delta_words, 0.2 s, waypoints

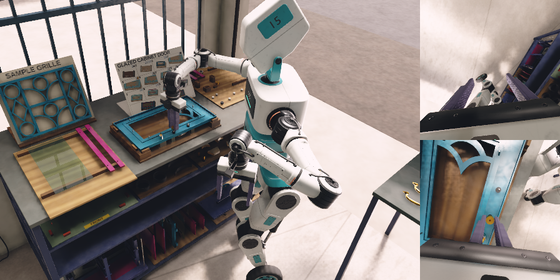R -133 1032 1425, 0 100 1, 75 0 -66, 24. L 126 954 890, 0 100 0, -96 0 26, 95. Base. Camera 1123, 3 61 79, 100 -4 0

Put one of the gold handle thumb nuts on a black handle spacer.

R down 4 tipaway 0 close 24 L right 0 B500500500
